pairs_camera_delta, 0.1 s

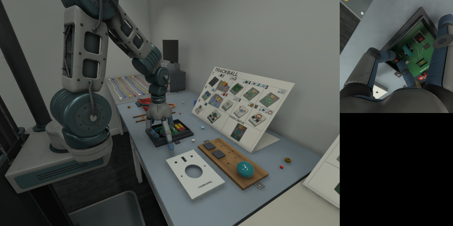R -42 94 683, 2 89 45, 90 -21 38, 11, tips 0 -15 158, 112 0 148, 0 15 157, -111 0 148. Base. Camera 1224, -2 -89 -45

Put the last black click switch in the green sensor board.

position x=+0 y=+0 z=+0 grip=-2 thumb thumb_x=+0 thumb_y=+0 thumb_z=+0 index index_x=+0 index_y=+0 index_z=+0 middle middle_x=+0 middle_y=+0 middle_z=-1 ring ring_x=+0 ring_y=+0 ring_z=+0 | base forward=+0 left=+0 turn_left=+0.0
